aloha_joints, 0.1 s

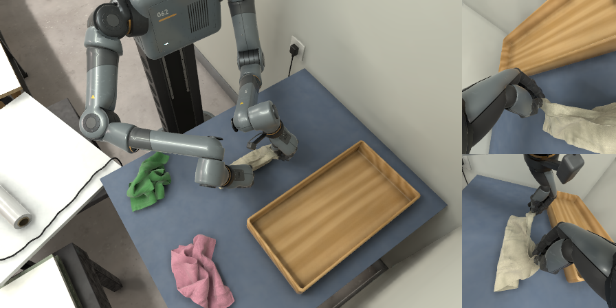R joints 44 43 -44 92 86 -71 -17, 558 -85 911, -31 3 -95, 42 90 -11, 0, tips 15 43 121, 24 54 124, 6 56 124, -13 50 121. L joints 29 -1 -28 86 -13 -110 61, 556 82 901, -29 2 -96, -80 -56 23, 0, tips 17 -51 119, 25 -61 125, 6 -53 121, -13 -53 121. Torso joints 700. Base. Camera 984 -365 1938, -43 26 -87, 54 84 -1
[0.498, -0.022, -0.494, 1.507, -0.230, -1.913, 1.056, 0.00, 0.017, -0.051, 0.119, 0.025, -0.061, 0.125, 0.006, -0.053, 0.121, -0.013, -0.053, 0.121, 0.770, 0.749, -0.772, 1.599, 1.497, -1.243, -0.292, 0.00, 0.015, 0.043, 0.121, 0.024, 0.054, 0.124, 0.006, 0.056, 0.124, -0.013, 0.050, 0.121, 0.700, 0.000, 0.000, 0.000]

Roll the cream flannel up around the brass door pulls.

[0.559, -0.024, -0.478, 1.368, -0.165, -1.872, 1.054, 0.00, 0.022, -0.072, 0.106, 0.023, -0.037, 0.115, 0.006, -0.048, 0.119, -0.013, -0.054, 0.121, 0.818, 0.668, -0.792, 1.417, 1.531, -1.272, -0.358, 0.00, 0.022, 0.073, 0.105, 0.022, 0.034, 0.114, 0.006, 0.045, 0.119, -0.013, 0.049, 0.121, 0.700, 0.000, 0.000, 0.000]
